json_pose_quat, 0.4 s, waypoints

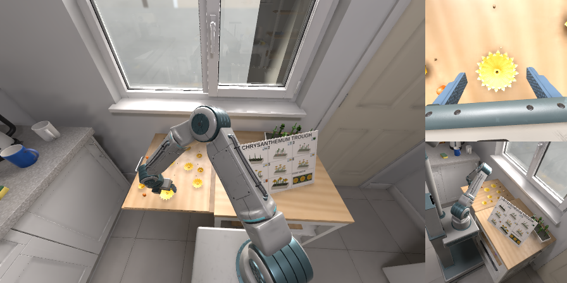R 368 422 25, 20 -2 -98, -9 -100 1, 98. Base. Head 3 46. Camera 4 154 769, 70 3 -72, 5 -100 0
{"arm": {"position": [0.368, 0.422, 0.025], "rotation": [0.008, 0.994, -0.043, 0.103], "gripper": 0.098}, "base": [0.000, 0.000, 0.000], "head": [0.049, 0.798]}

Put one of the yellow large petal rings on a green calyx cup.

{"arm": {"position": [0.369, 0.421, -0.007]}}
